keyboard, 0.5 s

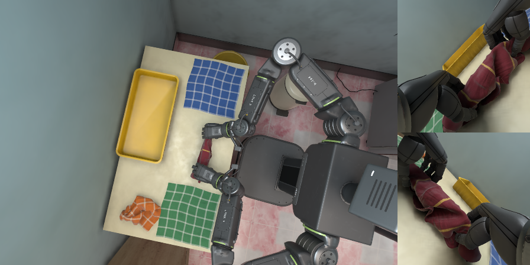R 34 972 61, -24 97 -1, -97 -24 -5, 1, tips 13 27 104, 18 45 104, 4 37 105, -10 38 102, -23 40 92. L 8 967 -75, -22 97 10, 89 24 -40, 28, tips 13 -11 105, 18 -52 106, 3 -52 105, -11 -48 102, -23 -47 92. Base. Camera 995, 0 100 8, 100 0 0

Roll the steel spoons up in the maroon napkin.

R> d10 f3 s2 l3 x1 L> d9 f3 s2 k1 l2 x16 ring -1 -1 0 little 1 2 0
